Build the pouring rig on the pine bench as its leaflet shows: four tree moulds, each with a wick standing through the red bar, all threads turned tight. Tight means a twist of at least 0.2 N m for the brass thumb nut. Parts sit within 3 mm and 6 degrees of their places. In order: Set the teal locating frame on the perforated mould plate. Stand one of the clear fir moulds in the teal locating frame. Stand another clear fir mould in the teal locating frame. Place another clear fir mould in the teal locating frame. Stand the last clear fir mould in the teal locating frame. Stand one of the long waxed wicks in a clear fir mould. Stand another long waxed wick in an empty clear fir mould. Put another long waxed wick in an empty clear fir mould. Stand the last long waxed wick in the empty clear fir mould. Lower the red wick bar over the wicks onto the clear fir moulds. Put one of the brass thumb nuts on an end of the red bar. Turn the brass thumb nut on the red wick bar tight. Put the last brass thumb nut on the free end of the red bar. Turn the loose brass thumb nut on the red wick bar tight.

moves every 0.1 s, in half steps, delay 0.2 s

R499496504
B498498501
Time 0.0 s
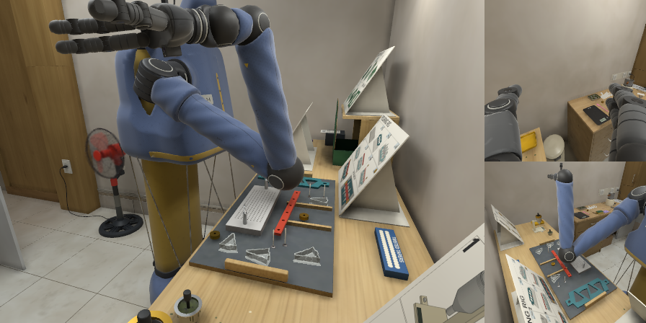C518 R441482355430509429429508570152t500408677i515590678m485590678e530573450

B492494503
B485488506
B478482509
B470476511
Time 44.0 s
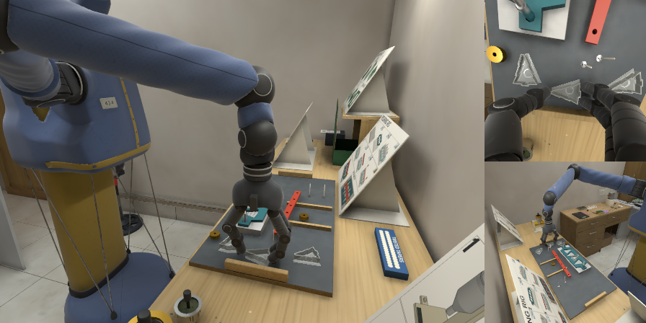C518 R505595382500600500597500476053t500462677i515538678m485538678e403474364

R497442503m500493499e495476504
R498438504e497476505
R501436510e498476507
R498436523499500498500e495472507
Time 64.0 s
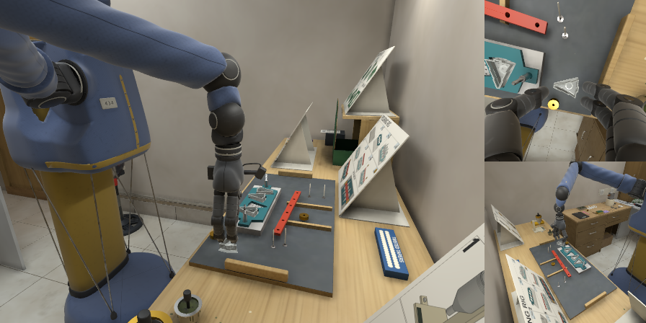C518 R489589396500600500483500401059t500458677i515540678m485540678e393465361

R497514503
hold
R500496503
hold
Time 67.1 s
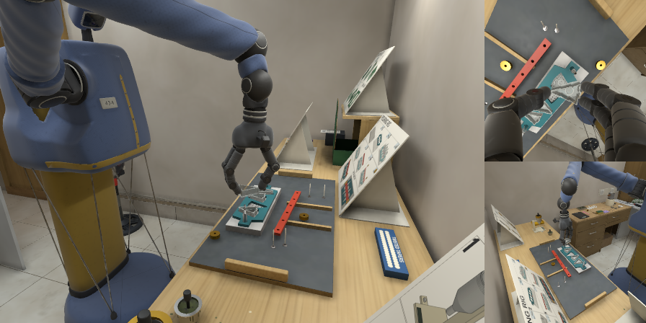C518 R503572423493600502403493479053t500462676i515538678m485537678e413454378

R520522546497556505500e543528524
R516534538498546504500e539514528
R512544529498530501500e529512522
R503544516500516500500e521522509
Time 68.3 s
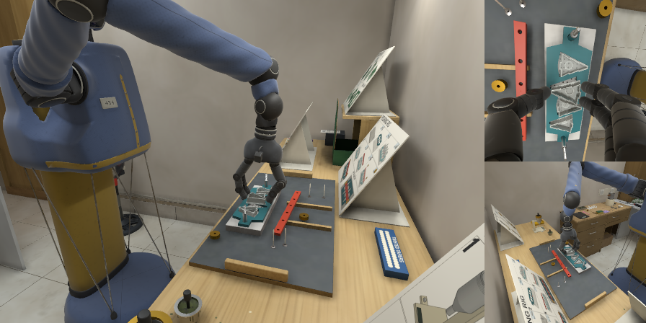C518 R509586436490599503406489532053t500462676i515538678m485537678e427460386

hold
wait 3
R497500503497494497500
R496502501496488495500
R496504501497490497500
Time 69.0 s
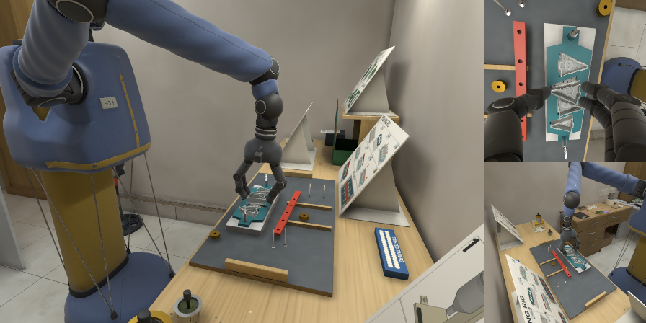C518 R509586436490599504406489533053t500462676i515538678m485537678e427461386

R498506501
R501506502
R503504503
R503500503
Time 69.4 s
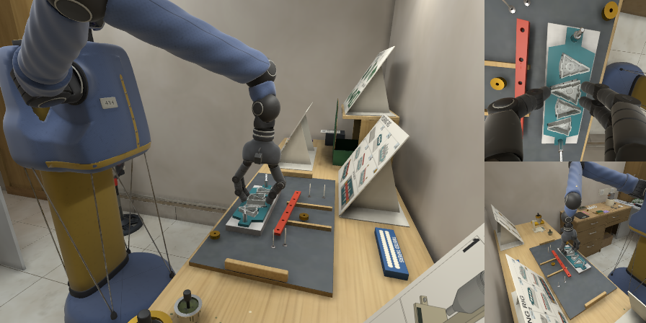C518 R509588436492600501404492527053t500462676i515538678m485537678e426460386

R501498502500500497500
R500498500499500496500
R498498501499500496500
R498500504496500493500
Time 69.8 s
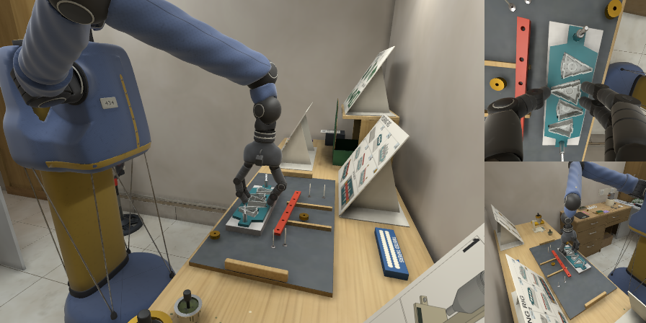C518 R509589436492600501404492527053t500462676i515538678m485537678e427461386

R497502505497500490500
R495502504497500490500
R494500502498500491500
hold
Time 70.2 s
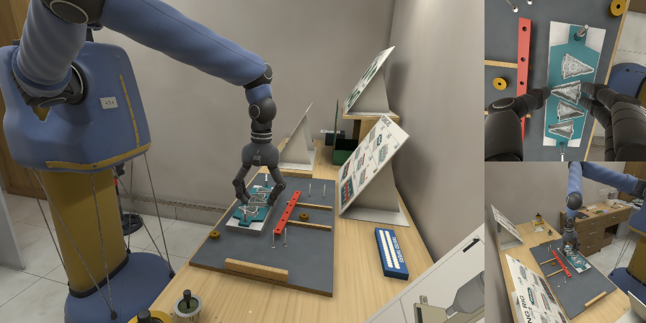C518 R509589436497600500404498527053t500462676i515538678m485537678e425461384

R497498503
hold
hold
hold
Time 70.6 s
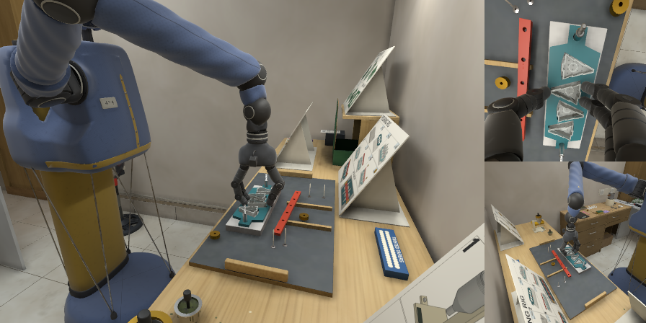C518 R509590436501600499404502527053t500462676i515538678m485537678e423462383

hold
hold
R498498501
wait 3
Rt500504499i500497499m500497499
Rt500499500i500499500m500499500
Rt500498500i500502500m500502500
Rt500498500i500503500m500503500
hold
Rt500499500
R498492501t500499500
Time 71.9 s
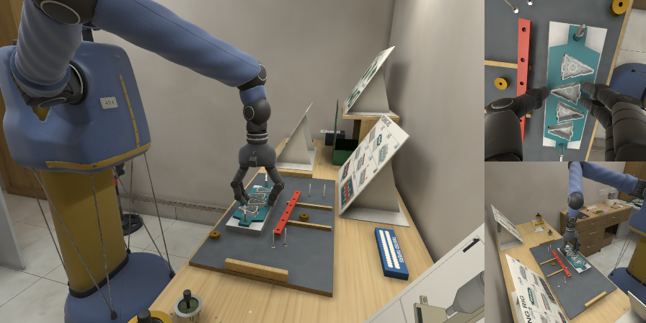C518 R509590436501600499404501527057t500460677i515539678m485539678e423462382

R498480501t500499500
R500470503t500499500
R500466503
R500474503
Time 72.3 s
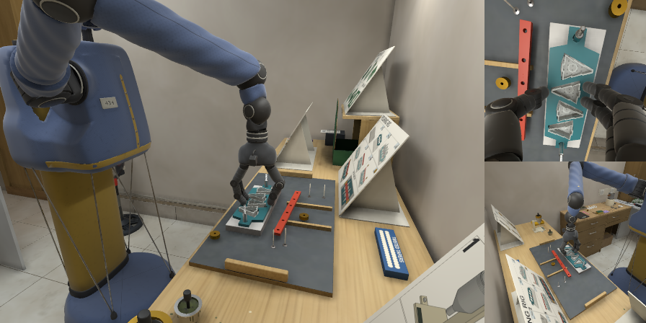C518 R509588436501600499404501527059t500459676i515541678m485540678e422461382

hold
hold
hold
R511492509502516493500t500508500i500492500m500492500e494506492
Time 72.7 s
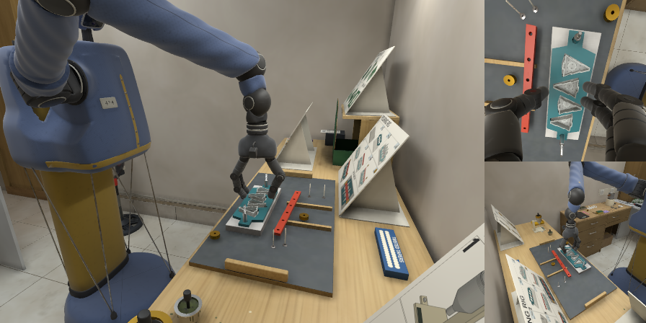C518 R509584436501600499404502527060t500458676i515541678m485540678e421458382

R524488516508532485500t500512500i500488500m500488500e486516480
R537488519513546478500t500512500i500488500m500488500e479530468
R546492521517558473500t500512500i500488500m500488500e476542462
R550496526518562472500t500512500i500488500m500488500e478546464
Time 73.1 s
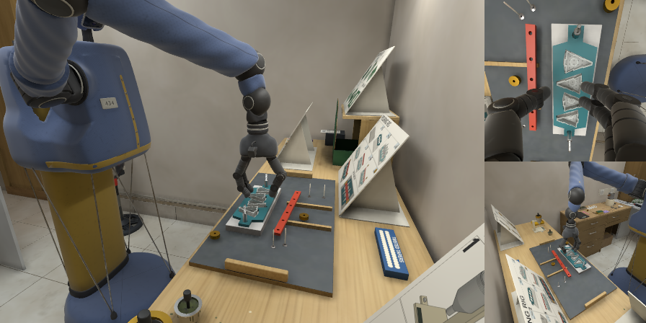C518 R512583437506600501408506538047t500465677i515535678m485534678e420459381

R552494527520562471500t500504500i500497500m500497500e483546470
R551494530522562471500t500503499i500497499m500497499e488550473
R551494530525562471500t500503500i500497500m500497500e491550476
R552498527528560471500t500504500i500496500m500495500e492552478
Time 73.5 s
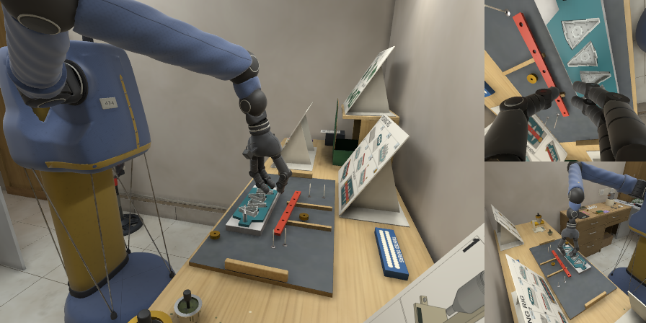C518 R523582442528596506436514576021t500478677i515522678m485522678e416467375

R552500527531558472500i500496500
R552500527534556472500i500499500m500499500
R552502527538554471500t500504499i500497499m500497499
R552504527542552470500t500501500i500499500m500499500e497574484
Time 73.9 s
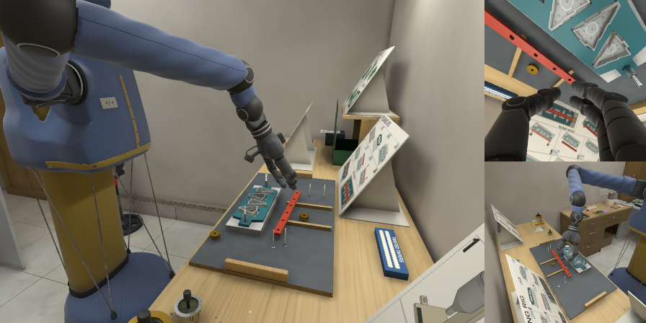C518 R536581448550587507479505598015t500481676i515519678m485518678e416477371

R552506527544550471500t500503499i500498499m500497499
R553506529545548470500t500498501i500500501m500500501
R553506529547546469500
R549506527545544470500i500500501e506590498
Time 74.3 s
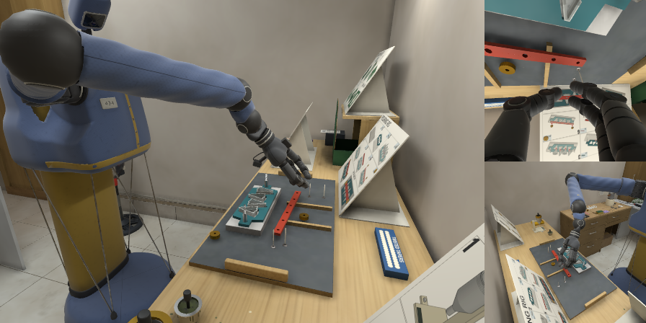C518 R548582453568573507516476596011t500483676i515517677m485516678e417491369

R543506527542540473500e511576507
R529512520530528480500
R515520511515516487500
R507512505506506492500
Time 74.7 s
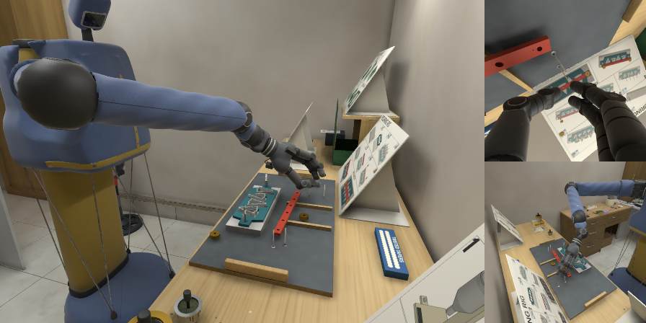C518 R559583458583555503536442573013t500482677i515517678m485517678e419507370

hold
hold
hold
hold
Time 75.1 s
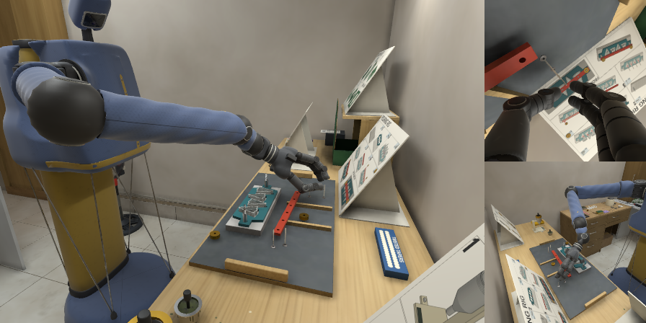C518 R562586459586550501538434565013t500482677i515517678m485517678e420513371

hold
hold
R507510505
R515520506
R519522505
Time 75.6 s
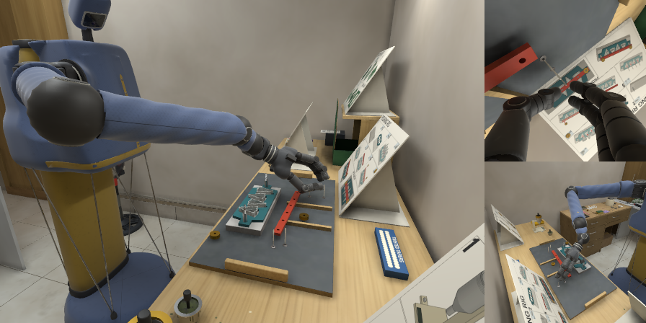C518 R562586459586550501537434566013t500482677i515517678m485517678e420514371

R517516504
R508508504
hold
R498496501
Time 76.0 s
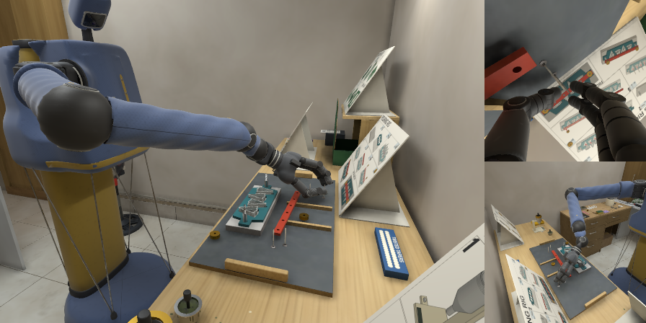C518 R566591460586550501538434566013t500482677i515517678m485517678e422517373

hold
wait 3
Rt500505500i500495500m500494500
hold
Rt500506500i500494500m500494500
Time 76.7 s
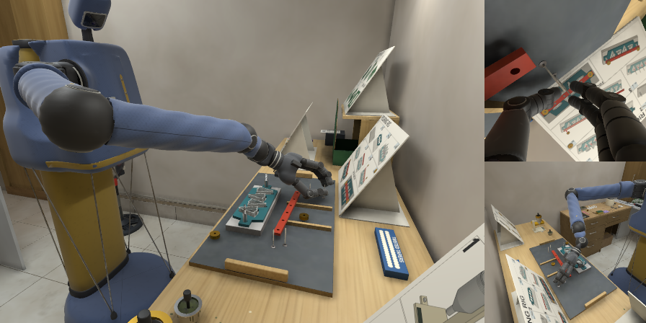C518 R566591460587550501537434566013t500482677i515517678m485517678e422517373

Rt500506500i500494500m500494500
Rt500505500i500494500
Rt500503499i500498499m500497499
R500490503t500505498i500496498m500495498
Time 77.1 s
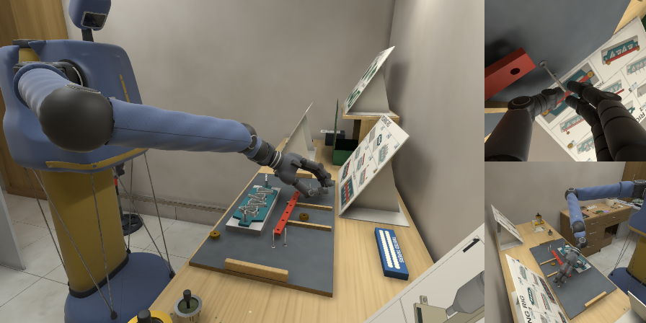C518 R566591460587550501537434566000t500488677i515511678m485510679e422517373

R500478503t500505498i500496498m500495498e502486499
R497476503e500488500
hold
R498496501
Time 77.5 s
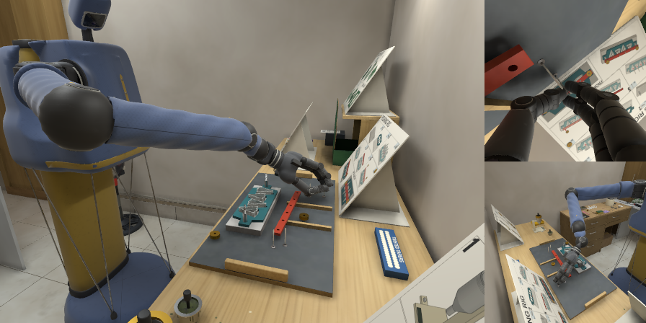C518 R566590460587550501537434565000t500492676i515508678m485506678e423516373

hold
hold
hold
R497476503
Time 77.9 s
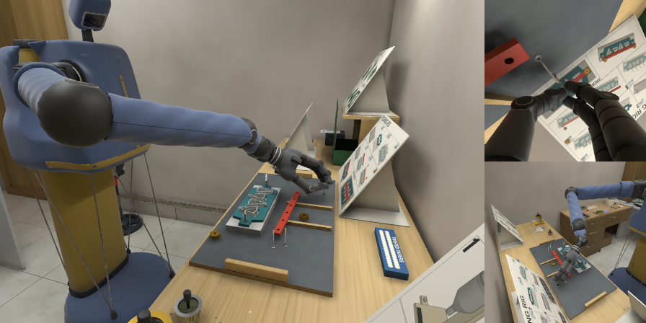C518 R566588460587550501537434566000t500492676i515508677m485505678e422515373

R491452502
R473440502e484470487
R449442501498502501500e478466480
R422458500500502503500e463476471
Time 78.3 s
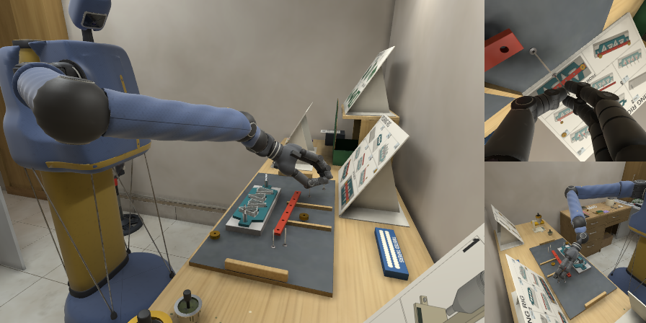C518 R565582460587550501537434565000t500492676i515508678m485505678e422513372

R401480497498502504500e454488463
R392488496498502504500e449492464
R390496496498504504500e450498469
R391500497498504504500e453496469
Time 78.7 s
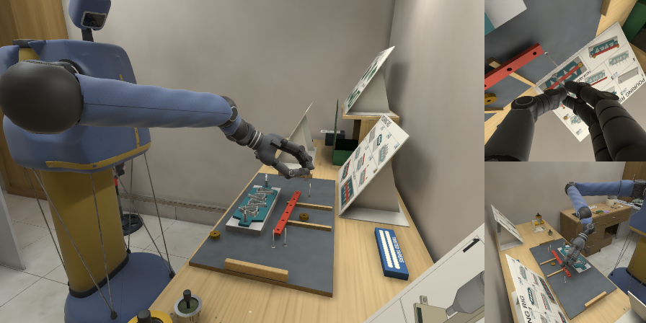C518 R546575459586551500539435565000t500492676i515508678m485505678e414507366

R394504498e450498469
R402508498498502504500e457500476
R418512498e463502481
R453516500500502503500
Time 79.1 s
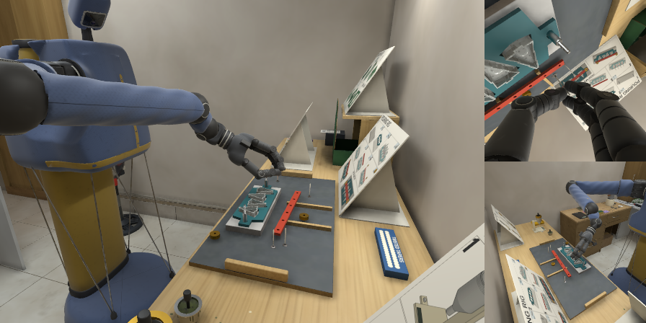C518 R523575458585553498541436565000t500492676i515508678m485505678e403506360

R481524503
R495518504
hold
hold
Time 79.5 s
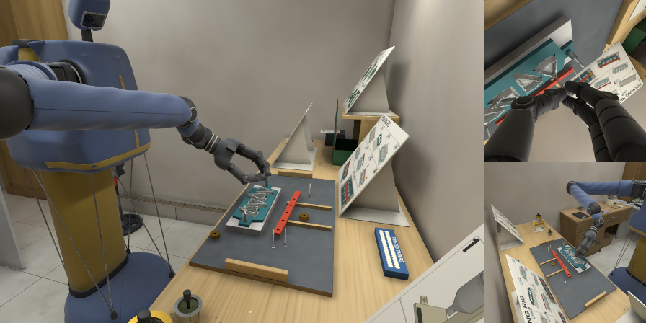C518 R514580458584554497543437565000t500492676i515508678m485505678e398507357

hold
hold
hold
R500496503
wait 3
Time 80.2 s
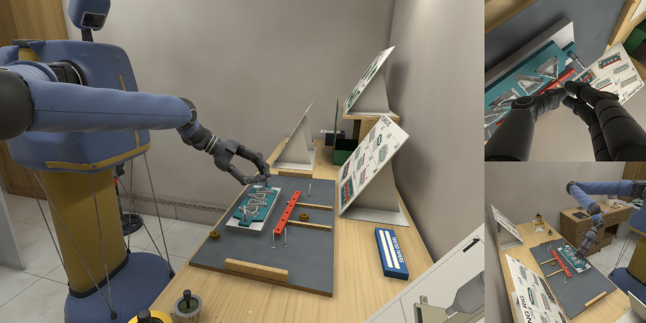C518 R514580458584554497543437565000t500492676i515508678m485505678e398508357

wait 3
R497508505
R494520505
R495522504
R497518503499500498500
R500514503
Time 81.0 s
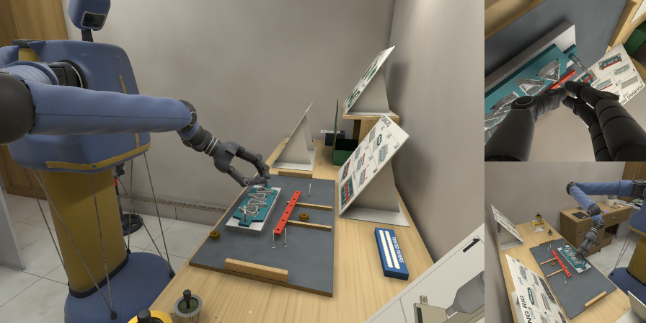C518 R514582458584554497543437565000t500492676i515508678m485505678e398510357

R500508503
hold
hold
hold
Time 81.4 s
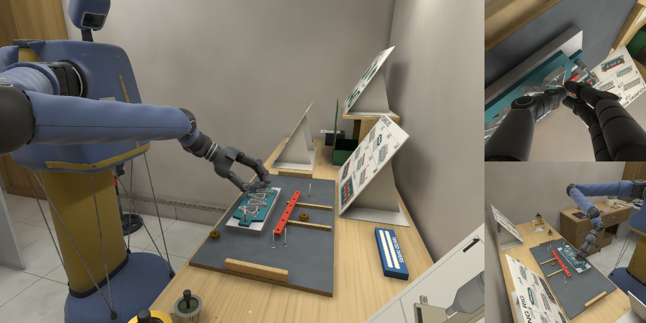C518 R514586458584554496543437565000t500492676i515508678m485505678e397513357

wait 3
Rt500502499i500499499m500499499
Rt500499500i500499500m500499500
Rt500498500i500502500m500502500
Rt500497500i500503500m500503500
Rt500496500i500504500m500505500
Rt500492500i500508500m500509500
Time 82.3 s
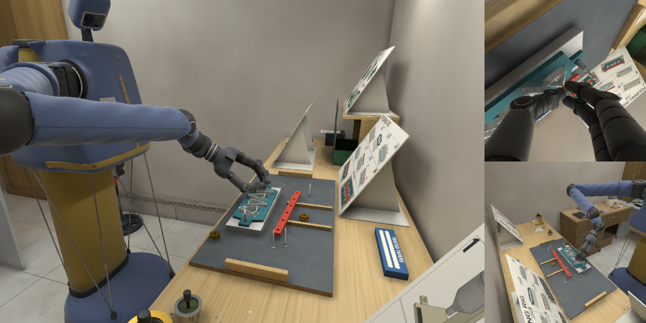C518 R514586458584554497543437565000t500491676i515509678m485506678e397514357

Ri500506500m500509500
hold
hold
Rt500499500
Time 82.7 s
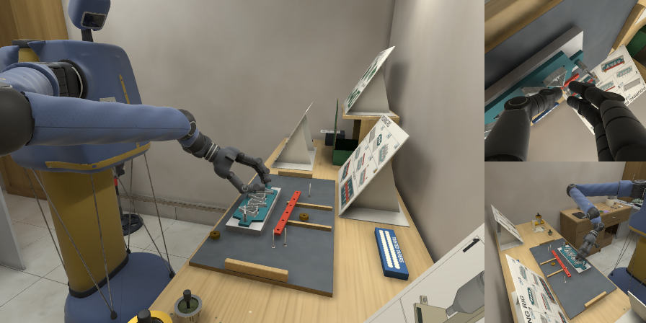C518 R514586458584554497543437565010t500483676i515516678m485515677e397514357

R500484503
R503462503500498500500e497472497
R525458502500486503500e488454492
R564470501499466506500e470472486
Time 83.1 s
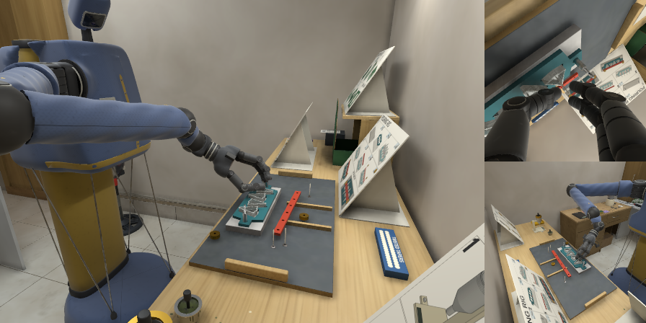C518 R514584458584554497543437565012t500482676i515516678m485517678e397513357

R594486500502450506500e465508483
R605498498504442502500e478522490
R608504498505440496500
R605510501506442492500
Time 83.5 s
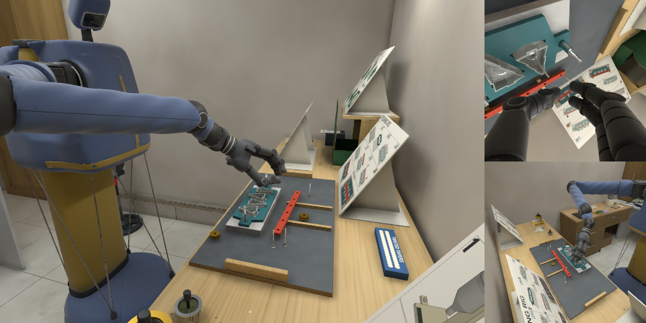C518 R529580459580557519526438574013t500482676i515516678m485517678e394508355

R594516500507448489500
R560524500505466491500e531528518
R527526501503484495500e517522511
R507516502e507516505
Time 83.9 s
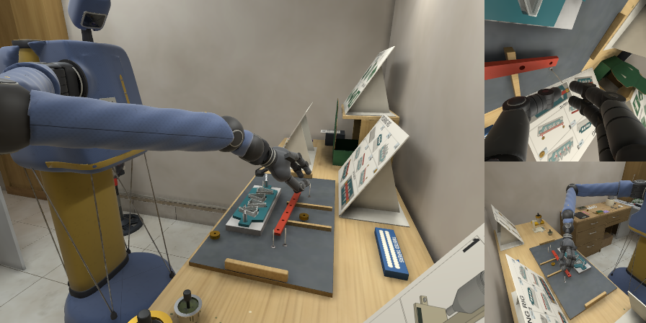C518 R550583458569552550494435576013t500482676i515516678m485517678e399513358

hold
hold
hold
hold
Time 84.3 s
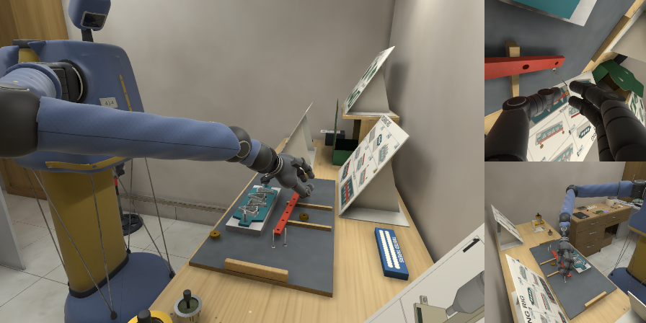C518 R552586459567551554490435575013t500482676i515516678m485517678e402515359

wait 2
R508510509
R514522517
R517524520
R516518516
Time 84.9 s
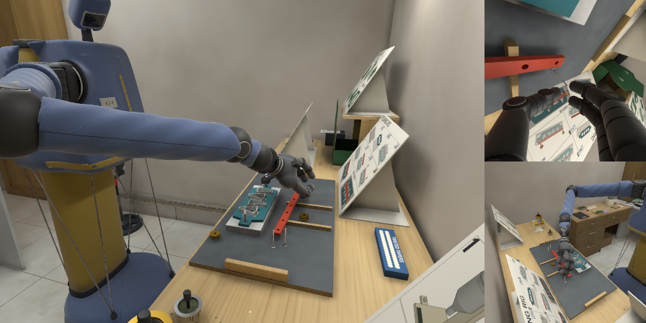C518 R553587459567551554490435575013t500482676i515516678m485517678e403516360

R508508509
hold
hold
hold
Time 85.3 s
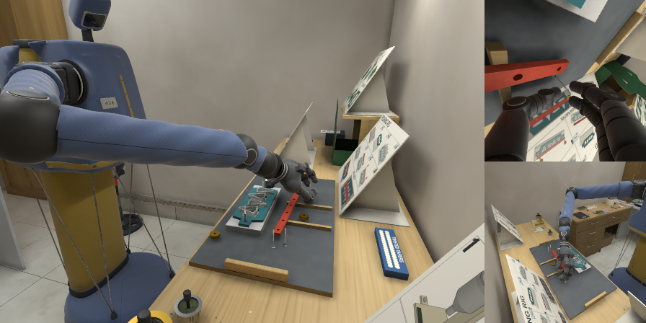C518 R556592462567551554490434575013t500482676i515516678m485517678e406519362

hold
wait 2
Rt500504500i500496500m500496500
hold
Rt500504500
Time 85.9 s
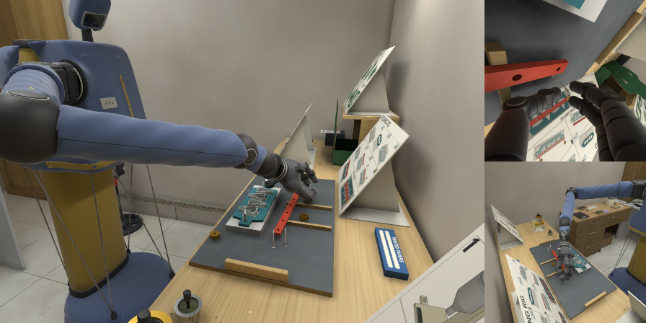C518 R556592462567551554490435575012t500482676i515516678m485517678e406518362

Rt500504500i500496500m500496500
Rt500504500i500496500m500496500
Rt500504500i500496500
Rt500504500i500496500m500496500
Rt500499500i500501500m500501500
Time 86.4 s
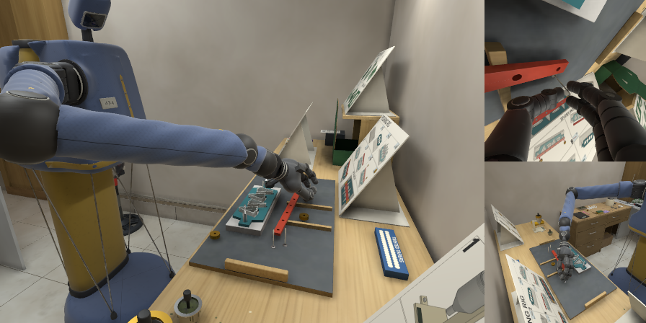C518 R556592462567551554490435575001t500488676i515511678m485511678e406518362

R500490503t500503499i500498499m500498499
R500478503t500504498i500497499m500497499
R498476501
Ri500497499
